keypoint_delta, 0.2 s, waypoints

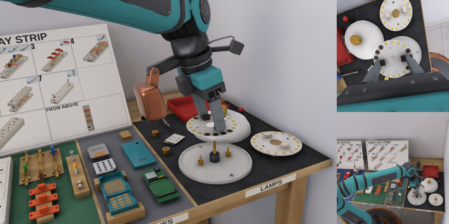R 72 277 599, 23 97 9, 36 0 -93, 67. Camera 369, -3 39 92, 100 7 0

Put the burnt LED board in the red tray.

R501500565502500489498499513
